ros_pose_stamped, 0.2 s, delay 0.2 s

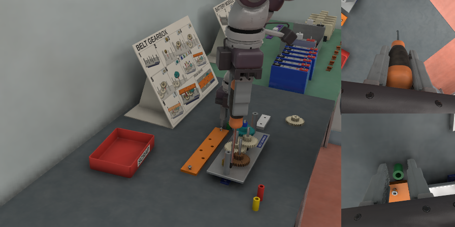R 474 -106 868, 1 0 -100, -100 0 -1, 31. L 323 355 1181, 0 -1 -100, -53 85 0, 30. Base. Camera 127 1055 1541, 38 -79 -47, -90 -45 2
right_pose: {position: {x: 0.4736, y: -0.1064, z: 0.8683}, orientation: {x: -0.707, y: 0.707, z: -0.002, w: 0.003}}
right_gripper: {position: 0.0309}
left_pose: {position: {x: 0.3225, y: 0.3554, z: 1.1813}, orientation: {x: 0.275, y: -0.961, z: 0.002, w: 0.002}}
left_gripper: {position: 0.0299}
base: {forward: 0.0000, left: 0.0000, turn_left: 0.000}

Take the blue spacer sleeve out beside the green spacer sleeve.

right_pose: {position: {x: 0.4729, y: -0.1061, z: 0.9210}, orientation: {x: -0.707, y: 0.707, z: -0.002, w: 0.003}}
left_pose: {position: {x: 0.3226, y: 0.3554, z: 1.1815}, orientation: {x: 0.275, y: -0.961, z: 0.002, w: 0.002}}
left_gripper: {position: 0.0207}
base: {forward: 0.0001, left: -0.0001, turn_left: 0.000}
